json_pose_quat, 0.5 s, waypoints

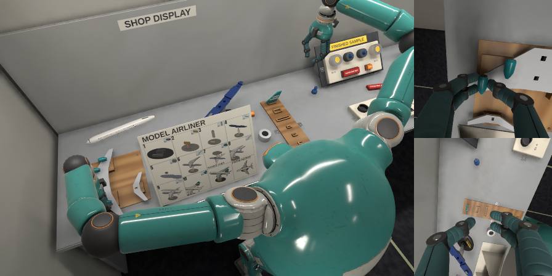R 435 -370 310, -1 0 -100, -99 -10 1, 25, tips 0 -22 146, 12 20 146, -12 20 147. L 395 588 56, -7 1 -100, 99 -12 -7, 12, tips 0 14 145, 12 -15 147, -12 -14 146. Base. Camera -129 414 930, 54 -27 -80, -49 -87 -3
{"right": {"position": [0.435, -0.370, 0.310], "rotation": [0.003, 0.743, -0.669, -0.002], "gripper": 0.025, "thumb": [0.000, -0.022, 0.146], "index": [0.012, 0.020, 0.146], "middle": [-0.012, 0.020, 0.147]}, "left": {"position": [0.395, 0.588, 0.056], "rotation": [0.025, -0.749, -0.662, 0.022], "gripper": 0.012, "thumb": [0.000, 0.014, 0.145], "index": [0.012, -0.015, 0.147], "middle": [-0.012, -0.014, 0.146]}, "base": [0.000, 0.000, 0.000]}

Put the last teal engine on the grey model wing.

{"right": {"gripper": 0.026, "index": [0.012, 0.021, 0.147], "middle": [-0.012, 0.021, 0.147]}, "left": {"position": [0.395, 0.588, 0.044], "rotation": [0.022, -0.749, -0.662, 0.018], "gripper": 0.000, "thumb": [0.000, -0.001, 0.139], "index": [0.012, -0.001, 0.141], "middle": [-0.012, -0.002, 0.142]}}
